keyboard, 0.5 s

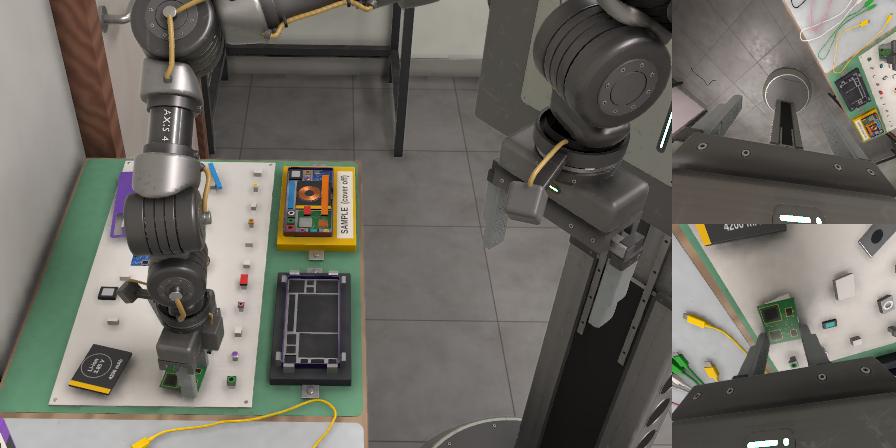R -185 937 728, 0 100 0, 17 0 99, 43. L 189 512 513, 0 100 0, -63 0 77, 110. Base. Camera 957, 1 67 74, 100 -1 0

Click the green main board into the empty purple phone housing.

R> d12 r20 w3 q1 x2
